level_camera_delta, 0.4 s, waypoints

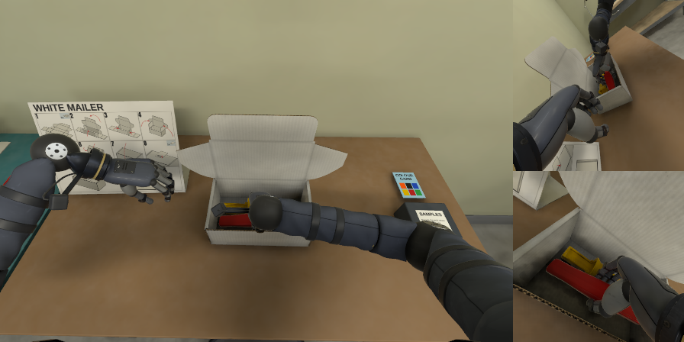R -4 633 316, -6 99 -9, 1 9 100, 39, tips 15 18 124, 21 71 126, 4 72 125, -12 72 122, -28 73 109. L -248 510 311, 16 99 2, -97 16 -16, 30, tips 15 -24 125, 21 -69 125, 4 -69 125, -13 -70 122, -28 -72 109. Base. Head 0 52. Camera 1483, 0 79 62, 100 0 0

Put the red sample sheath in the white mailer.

R500517499500500500485t501522495i500488497m501494498r500498500l500500500 L500500500t500500500m500500500r500501500l500500500 B500500500 E501499
